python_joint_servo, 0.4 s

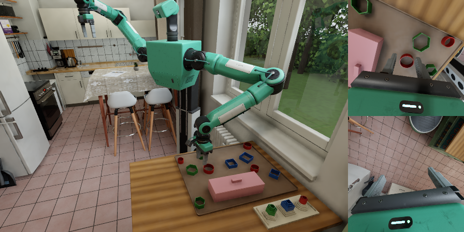R joints 5 128 23 103 -45 104 -154, 397 -420 709, 0 0 -100, 0 100 0, 110. L joints 11 85 -48 120 -115 62 16, 356 458 123, 0 0 -100, -39 -92 0, 48. Torso joints 854. Base. Camera 996 850 757, -66 -60 -45, -66 75 -2
right.servo_j([0.086, 2.229, 0.408, 1.805, -0.788, 1.812, -2.694])
right.gripper.move(0.110)
left.servo_j([0.195, 1.477, -0.840, 2.090, -2.009, 1.077, 0.281])
left.gripper.move(0.048)
torso.move(0.854)
base.move(0.000, 0.000, 0.000)

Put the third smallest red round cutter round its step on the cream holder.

right.servo_j([0.085, 2.229, 0.408, 1.805, -0.788, 1.813, -2.695])
left.servo_j([0.266, 1.256, -0.908, 2.208, -2.207, 1.295, 0.564])
